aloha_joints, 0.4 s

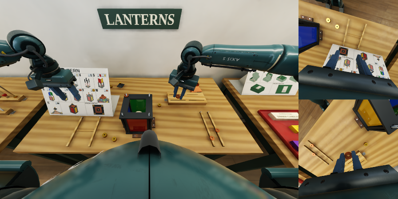R joints 98 38 -100 104 -85 84 -86, 448 -143 209, 0 0 -100, 48 88 0, 22. L joints 111 71 -106 112 -83 92 -139, 400 341 251, -2 1 -100, -1 100 1, 52. Torso joints 500. Base. Head 0 49. Camera 107 0 565, 66 0 -75, 0 -100 0
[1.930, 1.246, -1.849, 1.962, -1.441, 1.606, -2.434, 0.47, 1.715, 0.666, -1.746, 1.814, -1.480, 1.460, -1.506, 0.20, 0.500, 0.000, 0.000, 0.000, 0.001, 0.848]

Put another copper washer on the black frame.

[1.929, 1.246, -1.849, 1.962, -1.441, 1.605, -2.434, 0.47, 1.711, 0.347, -1.690, 1.559, -1.435, 1.498, -1.419, 0.00, 0.500, 0.000, 0.000, 0.000, 0.001, 0.847]
